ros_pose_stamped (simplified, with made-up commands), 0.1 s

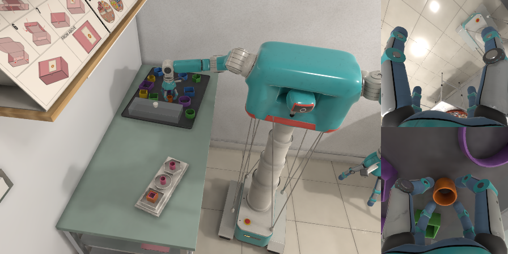R -161 -691 886, 1 0 -100, 99 -15 1, 47, tips 0 -30 123, 30 0 123, 0 31 123, -30 0 123. L 473 213 1223, 0 0 -100, 0 -100 0, 126, tips 0 73 123, 73 0 123, 0 -73 123, -73 0 123. Base. Camera 1098 -183 1929, -69 -20 -69, -29 96 1
right_pose: {position: {x: -0.1609, y: -0.6909, z: 0.8860}, orientation: {x: 0.759, y: 0.651, z: 0.002, w: 0.002}}
right_gripper: {position: 0.0472}
right_thumb: {thumb_x: 0.0000, thumb_y: -0.0300, thumb_z: 0.1232}
right_index: {index_x: 0.0302, index_y: 0.0000, index_z: 0.1234}
right_middle: {middle_x: 0.0000, middle_y: 0.0306, middle_z: 0.1233}
right_ring: {ring_x: -0.0300, ring_y: 0.0000, ring_z: 0.1233}
left_pose: {position: {x: 0.4734, y: 0.2126, z: 1.2234}, orientation: {x: -1.000, y: -0.001, z: 0.001, w: 0.000}}
left_gripper: {position: 0.1261}
left_thumb: {thumb_x: 0.0000, thumb_y: 0.0727, thumb_z: 0.1231}
left_index: {index_x: 0.0728, index_y: 0.0000, index_z: 0.1231}
left_middle: {middle_x: 0.0000, middle_y: -0.0728, middle_z: 0.1231}
left_ring: {ring_x: -0.0728, ring_y: 0.0000, ring_z: 0.1231}
base: {forward: 0.0000, left: 0.0000, turn_left: 0.000}

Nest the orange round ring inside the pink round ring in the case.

right_pose: {position: {x: -0.1606, y: -0.6909, z: 0.8818}, orientation: {x: 0.760, y: 0.650, z: 0.001, w: 0.002}}
right_gripper: {position: 0.0475}
right_thumb: {thumb_x: 0.0000, thumb_y: -0.0299, thumb_z: 0.1232}
right_index: {index_x: 0.0301, index_y: 0.0000, index_z: 0.1234}
right_middle: {middle_x: 0.0000, middle_y: 0.0309, middle_z: 0.1233}
right_ring: {ring_x: -0.0299, ring_y: 0.0000, ring_z: 0.1233}
left_pose: {position: {x: 0.4733, y: 0.2128, z: 1.2235}, orientation: {x: -1.000, y: -0.001, z: 0.001, w: 0.000}}
base: {forward: 0.0000, left: -0.0001, turn_left: 0.000}
